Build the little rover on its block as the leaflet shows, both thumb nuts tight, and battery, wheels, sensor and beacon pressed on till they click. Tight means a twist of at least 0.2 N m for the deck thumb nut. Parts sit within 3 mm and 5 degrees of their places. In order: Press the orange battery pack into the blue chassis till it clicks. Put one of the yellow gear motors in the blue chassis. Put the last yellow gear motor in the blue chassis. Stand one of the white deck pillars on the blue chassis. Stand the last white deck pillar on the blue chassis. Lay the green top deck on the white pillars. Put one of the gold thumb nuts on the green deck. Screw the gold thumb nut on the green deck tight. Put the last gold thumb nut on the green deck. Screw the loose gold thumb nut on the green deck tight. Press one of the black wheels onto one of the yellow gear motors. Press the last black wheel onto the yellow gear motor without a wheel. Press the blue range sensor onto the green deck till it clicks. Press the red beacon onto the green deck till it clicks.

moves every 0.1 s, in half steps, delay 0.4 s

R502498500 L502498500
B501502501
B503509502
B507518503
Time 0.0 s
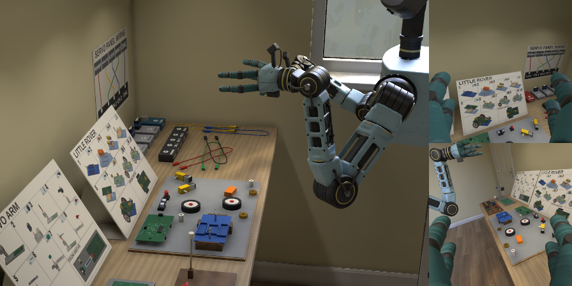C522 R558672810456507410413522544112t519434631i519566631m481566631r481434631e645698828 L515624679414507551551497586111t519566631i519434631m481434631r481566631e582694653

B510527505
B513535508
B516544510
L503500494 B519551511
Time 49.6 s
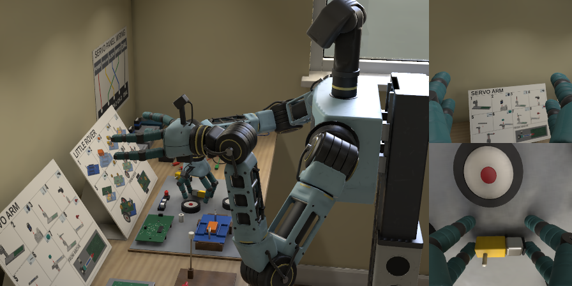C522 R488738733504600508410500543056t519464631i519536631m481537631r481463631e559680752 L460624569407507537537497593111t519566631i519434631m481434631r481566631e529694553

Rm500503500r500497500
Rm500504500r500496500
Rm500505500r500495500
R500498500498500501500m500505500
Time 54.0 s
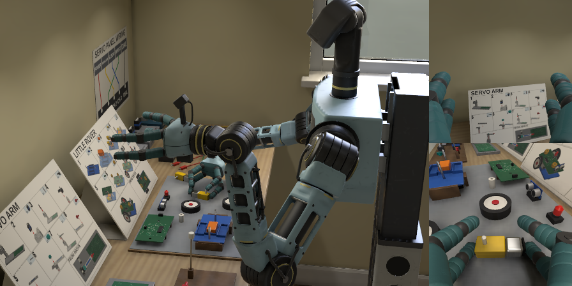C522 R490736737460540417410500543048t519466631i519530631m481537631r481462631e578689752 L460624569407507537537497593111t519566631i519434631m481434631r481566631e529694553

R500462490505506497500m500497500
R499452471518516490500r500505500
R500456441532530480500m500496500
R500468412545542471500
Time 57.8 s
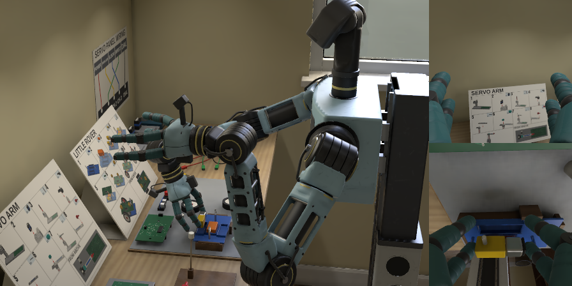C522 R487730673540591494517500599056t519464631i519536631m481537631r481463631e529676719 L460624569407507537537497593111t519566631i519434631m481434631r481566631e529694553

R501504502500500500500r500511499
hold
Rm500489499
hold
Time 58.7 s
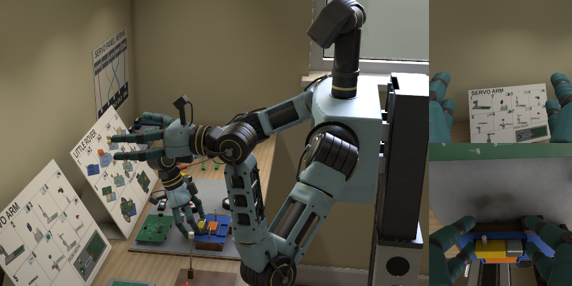C522 R487734673540591493517500599056t519463631i519536631m481537631r481463631e529677718 L460624569407507537537497593111t519566631i519434631m481434631r481566631e529694553

Rm500506499r500494500
R504486502r500495500
R504464502
R499446516498494501500t500503500i500497500m500496500r500504500e491468521
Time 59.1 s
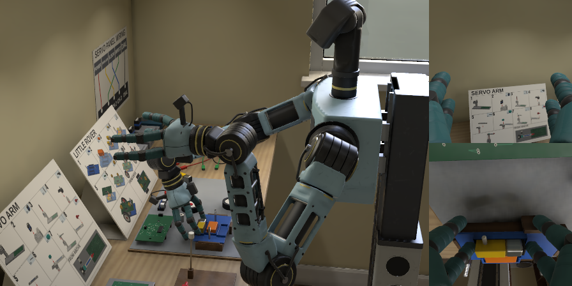C522 R487734673540591493517500599076t519453631i519546632m481541632r481460632e529677718 L460624569407507537537497593111t519566631i519434631m481434631r481566631e529694553

R494444541500486503500t500509500i500487500m500486500r500514499e488454535
R490460576499474506500t500504500i500495500m500494500r500504500e494452548
R485482611501462509500t500499500i500502500m500502500r500497500
R481498636501454512500r500493500
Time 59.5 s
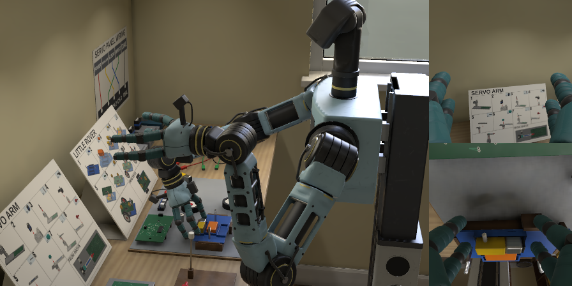C522 R487732673540591493517500599077t519453631i519546631m481547631r481454632e529677719 L460624569407507537537497593111t519566631i519434631m481434631r481566631e529694553

R479508647499450513500
R479510651499448513500
R479510654499448513500
R480510653498448514500
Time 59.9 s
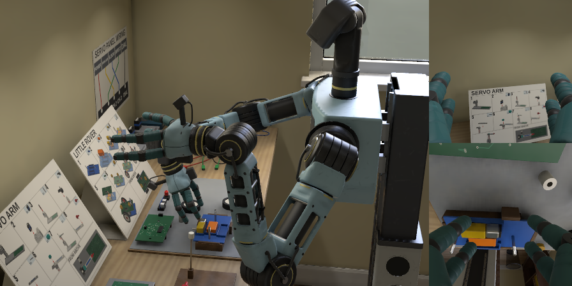C522 R484725685537593499502501600069t519457631i519542632m481541631r481458632e529669729 L460624569407507537537497593111t519566631i519434631m481434631r481566631e530694553

R480510653496448512500
R480512653495446513500e534478552
R482512655495446513500
R483512654494446512500
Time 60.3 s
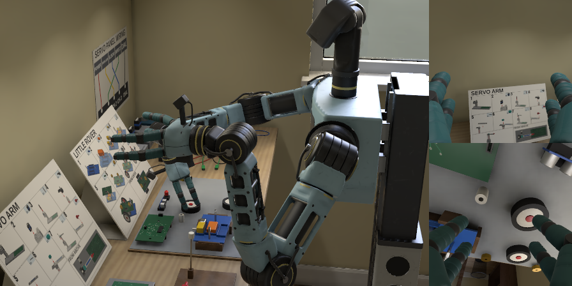C522 R480727710529595507473501596073t519455631i519545632m481544631r481455631e535667739 L460624569407507537537497593111t519566631i519434631m481434631r481566631e530694553

R483510654494448512500
R485510645492450510500
R487508631492456510500
R490506605494464509500
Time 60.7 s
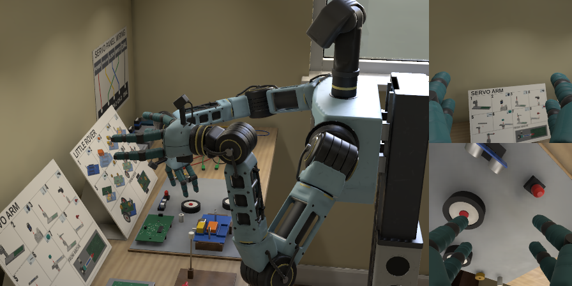C522 R477729732521597511449501586073t519455631i519545632m481544631r481455631e539664745 L460624569407507537537497593111t519566631i519434631m481434631r481566631e529694553

R494504575497476507500
R497502544501484504500
hold
hold
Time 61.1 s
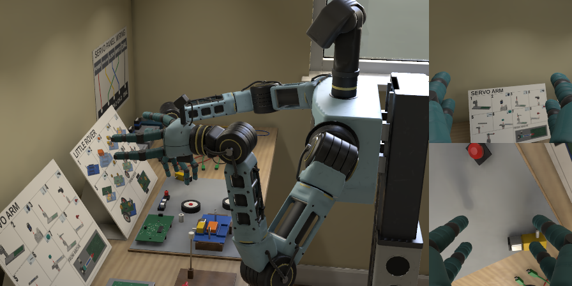C522 R473731758512599511425502567074t519455631i519545632m481544631r481455631e543662750 L460624569407507537537497593111t519566631i519434631m481434631r481566631e529694553

R503500500500500500500
hold
hold
hold
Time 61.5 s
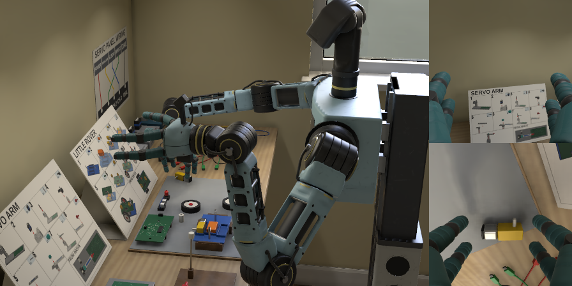C522 R472731766508599511419500559074t519455631i519545632m481544631r481455631e543662750 L460624569407507537537497593111t519566631i519434631m481434631r481566631e529694553

hold
hold
R500498497
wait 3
R502514499
R500528497501500502500
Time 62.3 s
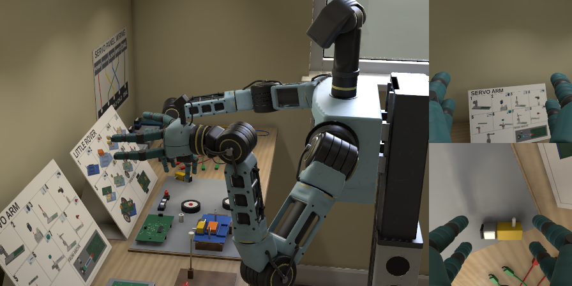C522 R472732766509599511420501559074t519455631i519545632m481544631r481455631e542662750 L460624569407507537537497593111t519566631i519434631m481434631r481566631e529694553

R500538497
R500538497
R502526499
hold
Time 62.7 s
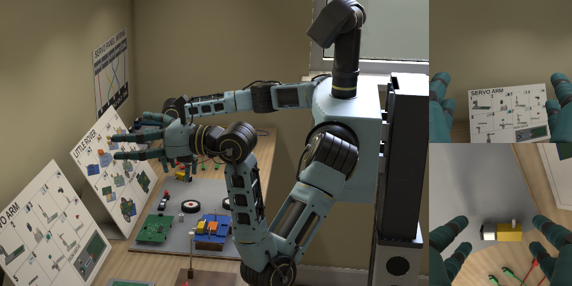C522 R472733766509599511420500560074t519455631i519545632m481544631r481455631e542663749 L460624569407507537537497593111t519566631i519434631m481434631r481566631e529694553

hold
Rt500505500i500496500m500496500r500504500
Ri500491500
Rm500496500r500504500
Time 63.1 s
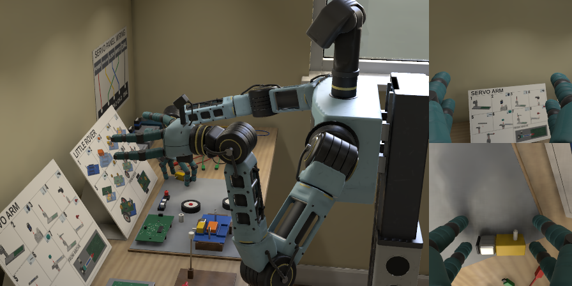C522 R472738765508599511420500560074t519455631i519545632m481544631r481455631e541665747 L460624569407507537537497593111t519566631i519434631m481434631r481566631e529694553

Rt500505500i500496500m500496500r500504500
Ri500497500m500495500r500504500
Rr500505500
Rt500503500i500493499m500495500r500505500
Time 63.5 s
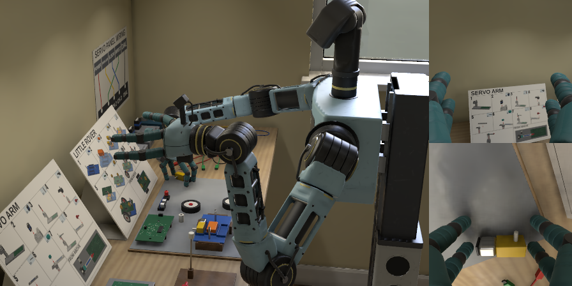C522 R472739765508599511420500560065t519459631i519540632m481542631r481458631e541665747 L460624569407507537537497593111t519566631i519434631m481434631r481566631e529694553

Rt500509499i500484497m500486498r500514498
Rt500515498i500477495m500477496r500523496
Rt500498500i500505500m500499500r500502500
Rr500501500
